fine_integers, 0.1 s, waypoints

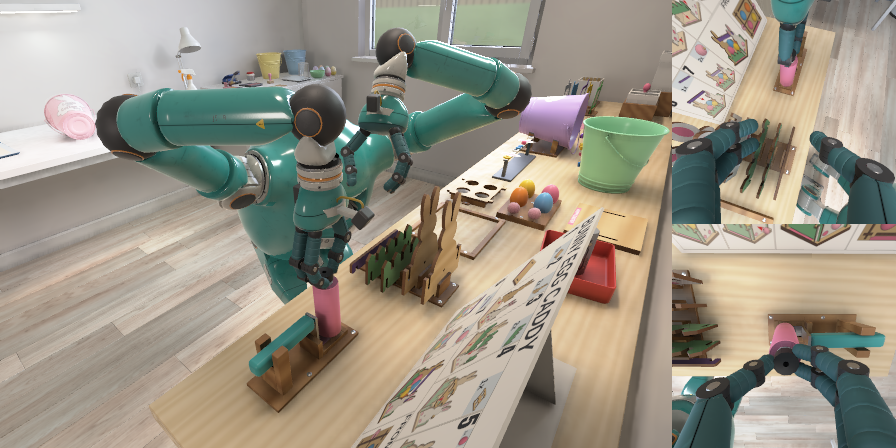R 493 -247 918, 1 0 -100, 34 -94 0, 18, tips 0 -18 145, 12 17 146, -12 18 146. L 406 -92 997, 28 -43 -86, -86 -51 -2, 56, tips 0 37 145, 12 -36 146, -12 -35 147. Base. Camera 883 -472 1261, -73 46 -50, 55 84 -3
49324,-24677,91753,30940,5418,110,1820,0,-1771,14520,1151,1733,14627,-1151,1785,14629,40619,-9176,99655,24417,-14048,6880,5557,0,3707,14540,1152,-3586,14634,-1151,-3535,14653,0,0,0

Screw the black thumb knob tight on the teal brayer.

49467,-24640,91852,31108,-4748,117,427,0,-766,14218,1151,937,14428,-1152,989,14431,40665,-9163,99613,24526,-14066,6772,5593,0,3643,14544,1151,-3571,14638,-1152,-3533,14657,48,31,5
